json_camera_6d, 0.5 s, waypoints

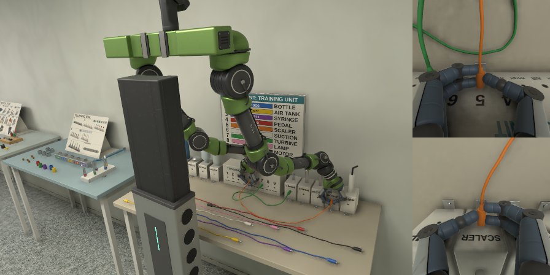R 612 325 1409, 8 94 33, -89 -8 45, 6, tips 0 -12 128, 12 12 130, -12 12 130. L 241 270 1652, 7 94 34, -78 -16 60, 6, tips 0 10 127, 12 -12 131, -12 -13 131. Base. Camera 866, -8 -94 -33
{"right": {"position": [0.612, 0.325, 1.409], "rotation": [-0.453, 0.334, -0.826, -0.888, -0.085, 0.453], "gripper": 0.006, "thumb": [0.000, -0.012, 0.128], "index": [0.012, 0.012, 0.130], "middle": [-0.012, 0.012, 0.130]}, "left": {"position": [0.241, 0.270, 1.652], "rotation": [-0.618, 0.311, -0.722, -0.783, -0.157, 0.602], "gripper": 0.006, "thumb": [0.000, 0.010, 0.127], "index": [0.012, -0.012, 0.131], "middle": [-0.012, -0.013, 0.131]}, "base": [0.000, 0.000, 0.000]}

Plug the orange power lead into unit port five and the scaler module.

{"right": {"position": [0.611, 0.326, 1.408], "rotation": [-0.454, 0.335, -0.826, -0.887, -0.085, 0.453], "gripper": 0.000, "thumb": [0.000, -0.007, 0.125], "index": [0.012, 0.007, 0.127], "middle": [-0.012, 0.007, 0.127]}, "left": {"position": [0.239, 0.270, 1.650], "rotation": [-0.616, 0.309, -0.725, -0.785, -0.155, 0.600], "gripper": 0.000, "thumb": [0.000, 0.007, 0.126], "index": [0.012, -0.007, 0.128], "middle": [-0.012, -0.008, 0.128]}, "base": [0.000, 0.000, 0.000]}
